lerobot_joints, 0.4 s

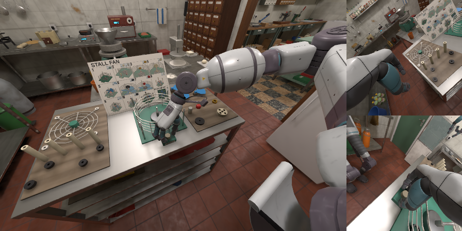R joints 140 69 -122 127 -63 49 125, 508 -202 45, 0 -1 -100, -11 99 0, 35, tips 22 30 153, 30 85 155, 6 86 154. L joints 90 85 -35 116 93 -74 9, 620 439 284, 1 -1 -100, -93 38 -1, 18, tips 21 -31 153, 23 -84 155, 9 -54 93. Torso joints 364. Base. Head -33 45. Camera 226 -44 496, 60 -39 -70, -54 -84 0
{"right_j1.pos": 140.5, "right_j2.pos": 69.1, "right_j3.pos": -122.3, "right_j4.pos": 126.9, "right_j5.pos": -63.0, "right_j6.pos": 48.8, "right_j7.pos": 124.8, "right_grip.pos": 29, "right_thumb_x.pos": 21.8, "right_thumb_y.pos": 30.1, "right_thumb_z.pos": 153.2, "right_index_x.pos": 30.2, "right_index_y.pos": 84.9, "right_index_z.pos": 154.7, "right_middle_x.pos": 5.9, "right_middle_y.pos": 85.7, "right_middle_z.pos": 154.2, "left_j1.pos": 89.9, "left_j2.pos": 85.4, "left_j3.pos": -35.3, "left_j4.pos": 116.4, "left_j5.pos": 92.7, "left_j6.pos": -74.0, "left_j7.pos": 8.9, "left_grip.pos": 15, "left_thumb_x.pos": 21.5, "left_thumb_y.pos": -31.3, "left_thumb_z.pos": 153.0, "left_index_x.pos": 23.1, "left_index_y.pos": -84.4, "left_index_z.pos": 155.1, "left_middle_x.pos": 8.6, "left_middle_y.pos": -54.2, "left_middle_z.pos": 93.0, "t1.pos": 363.6, "forward.pos": 0.0, "left.pos": 0.0, "turn_left.pos": 0.0, "pan.pos": -33.0, "tilt.pos": 44.7}

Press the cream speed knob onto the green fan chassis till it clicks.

{"right_j1.pos": 141.7, "right_j2.pos": 69.0, "right_j3.pos": -121.0, "right_j4.pos": 127.5, "right_j5.pos": -62.2, "right_j6.pos": 50.1, "right_j7.pos": 126.3, "right_grip.pos": 29, "right_thumb_x.pos": 21.8, "right_thumb_y.pos": 30.4, "right_thumb_z.pos": 153.7, "right_index_x.pos": 30.2, "right_index_y.pos": 86.0, "right_index_z.pos": 154.6, "right_middle_x.pos": 5.9, "right_middle_y.pos": 85.7, "right_middle_z.pos": 154.2, "left_j1.pos": 89.9, "left_j2.pos": 85.4, "left_j3.pos": -35.3, "left_j4.pos": 116.4, "left_j5.pos": 92.7, "left_j6.pos": -74.0, "left_j7.pos": 8.9, "left_grip.pos": 15, "left_thumb_x.pos": 21.6, "left_thumb_y.pos": -30.9, "left_thumb_z.pos": 153.1, "left_index_x.pos": 23.0, "left_index_y.pos": -84.7, "left_index_z.pos": 155.2, "left_middle_x.pos": 8.6, "left_middle_y.pos": -54.2, "left_middle_z.pos": 93.1, "t1.pos": 363.6, "forward.pos": 0.0, "left.pos": -0.1, "turn_left.pos": 0.0, "pan.pos": -33.0, "tilt.pos": 44.7}
